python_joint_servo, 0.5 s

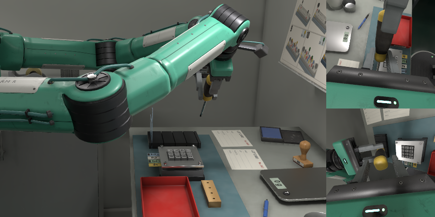R joints 94 23 -74 68 -65 76 -134, 718 -17 280, 2 66 -75, 0 -75 -66, 55. L joints 82 24 -62 70 106 -79 -46, 718 32 225, -1 -70 -72, -100 1 0, 26. Torso joints 490. Base. Camera 485 -1105 559, 10 95 -31, 100 -9 3
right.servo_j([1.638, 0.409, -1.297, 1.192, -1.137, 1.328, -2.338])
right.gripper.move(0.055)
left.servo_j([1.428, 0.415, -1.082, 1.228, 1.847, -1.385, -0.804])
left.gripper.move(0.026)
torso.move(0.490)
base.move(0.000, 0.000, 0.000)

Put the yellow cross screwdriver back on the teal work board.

right.servo_j([1.497, 0.682, -1.228, 1.578, -1.084, 0.905, -1.938])
left.servo_j([1.472, 0.336, -1.219, 1.140, 1.702, -1.468, -0.799])
left.gripper.move(0.000)
torso.move(0.492)
